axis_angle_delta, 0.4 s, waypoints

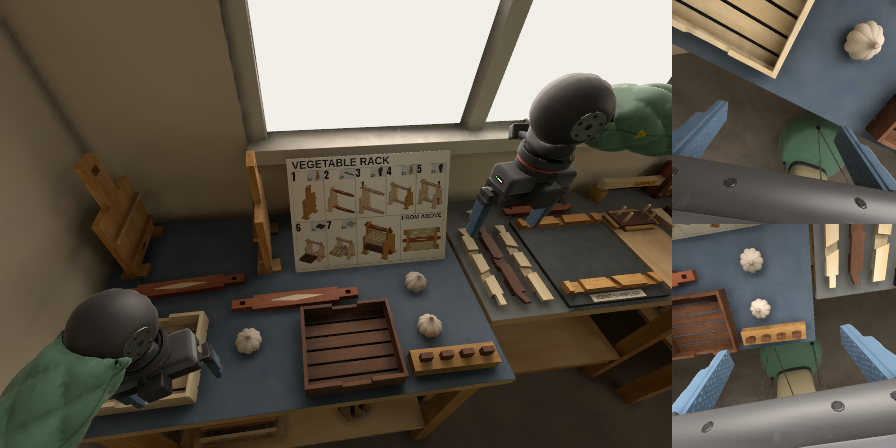R 635 -85 320, 0 0 -100, 0 -100 0, 110. L 543 494 155, 1 -2 -100, 17 -99 2, 110. Camera 327 294 711, 67 -17 -72, -22 -98 2

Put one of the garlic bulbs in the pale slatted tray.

right position: 0.2 -0.2 0.2; rotation: 0.34 0.06 -0.94 1.6
left position: 6.4 -10.8 -0.9; rotation: 0.84 -0.53 -0.09 8.3
